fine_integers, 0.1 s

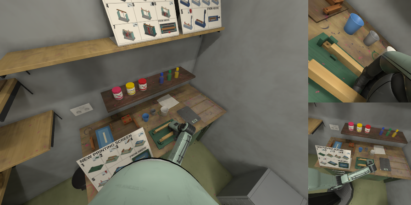R 531 -184 77, 1 -10 -100, 88 48 -4, 14, tips 19 39 148, 30 72 150, 8 73 149, -14 52 67. Base. Head -2 47. Camera 110 -3 918, 68 -2 -73, -4 -100 0
53100,-18393,7709,15679,26533,-1231,1437,1930,3884,14815,3043,7212,14995,797,7251,14946,-1355,5185,6705,0,0,0,-360,8189

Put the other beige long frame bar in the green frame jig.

53235,-18405,7400,15615,26400,-1097,8,2216,5976,14116,2842,5895,14489,737,6243,14518,-1353,5189,6697,3,0,5,-360,8189
